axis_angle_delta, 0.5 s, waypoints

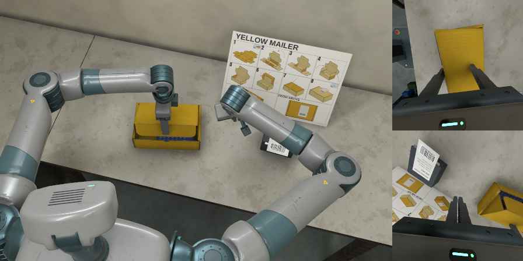R 639 -255 160, 33 -6 -94, -32 93 -17, 4. L 604 -13 123, 1 0 -100, 99 14 1, 81. Base. Camera -73 -227 1396, 46 7 -89, 17 -99 1

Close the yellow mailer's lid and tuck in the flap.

right position: -3.2 -5.6 -2.0; rotation: -0.66 -0.53 0.54 27.4; gripper: 1.0
left position: -1.2 -0.1 -2.5; rotation: 0.08 1.00 0.00 0.6; gripper: 7.7
base: 0.0 0.0 0.0
